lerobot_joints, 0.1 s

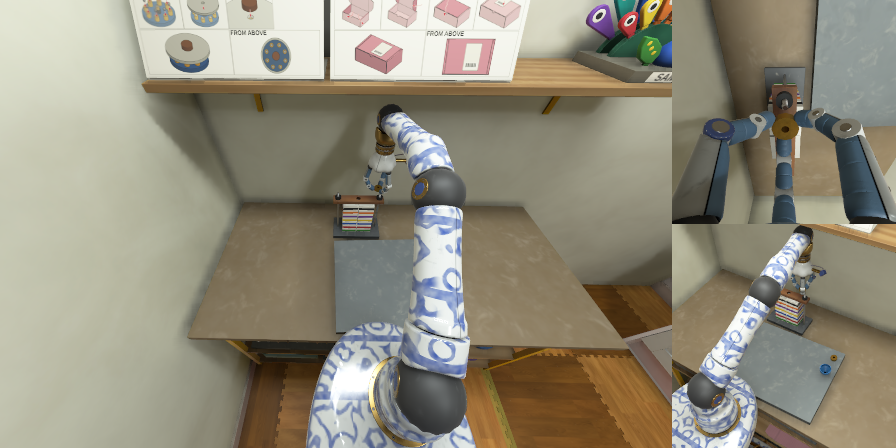R joints 11 53 30 47 -24 84 -139, 671 6 242, 1 0 -100, -86 51 -1, 24, tips 0 -20 146, 19 10 146, -16 9 146. Torso joints 575. Base. Camera 18 152 776, 66 1 -75, 1 -100 0
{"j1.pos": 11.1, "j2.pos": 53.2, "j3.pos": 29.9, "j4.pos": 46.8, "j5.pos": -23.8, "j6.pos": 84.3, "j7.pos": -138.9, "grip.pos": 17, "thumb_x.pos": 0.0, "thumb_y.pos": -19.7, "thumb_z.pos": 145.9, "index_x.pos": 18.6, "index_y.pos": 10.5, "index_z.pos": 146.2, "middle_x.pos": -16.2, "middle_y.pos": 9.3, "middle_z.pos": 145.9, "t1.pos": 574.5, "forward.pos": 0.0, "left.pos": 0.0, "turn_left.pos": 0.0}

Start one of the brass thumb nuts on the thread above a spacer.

{"j1.pos": 12.1, "j2.pos": 53.3, "j3.pos": 29.9, "j4.pos": 47.6, "j5.pos": -23.9, "j6.pos": 83.3, "j7.pos": -140.0, "grip.pos": 6, "thumb_x.pos": 0.0, "thumb_y.pos": -12.7, "thumb_z.pos": 143.3, "index_x.pos": 8.7, "index_y.pos": 4.8, "index_z.pos": 141.8, "middle_x.pos": -7.5, "middle_y.pos": 4.1, "middle_z.pos": 141.5, "t1.pos": 574.5, "forward.pos": 0.0, "left.pos": -0.1, "turn_left.pos": 0.0}
